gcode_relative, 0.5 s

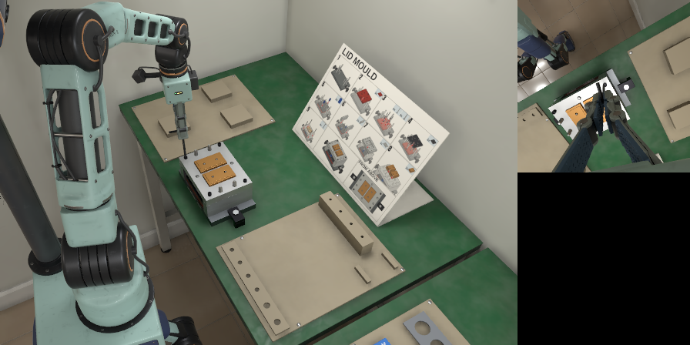R 262 404 180, 0 -2 -100, 7 100 -2, 4. Base. Camera 115 -566 1059, 23 64 -73, 94 -33 1

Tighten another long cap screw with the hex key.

G91 G1 X3.8 Y-1.3 Z-0.3 A0.2 B0.6 C62.5 S0.0
